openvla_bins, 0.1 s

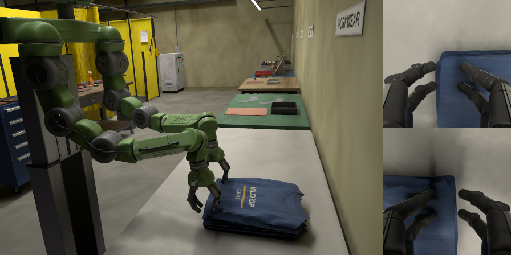R 54 284 1038, 19 95 24, -95 11 30, 35, tips 19 -26 146, 18 25 147, -18 26 147, -18 -26 147. L 111 222 1238, 19 95 24, 95 -11 -30, 34, tips 18 26 147, 18 -25 147, -18 -25 147, -18 25 147. Base. Camera 1448, -5 -96 -28

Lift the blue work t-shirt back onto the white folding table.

128 129 128 128 128 128 71 128 128 128 128 128 128 128 128 128 128 128 128 128 129 128 128 128 128 71 128 128 128 128 128 128 128 128 128 128 128 128 128 128 128
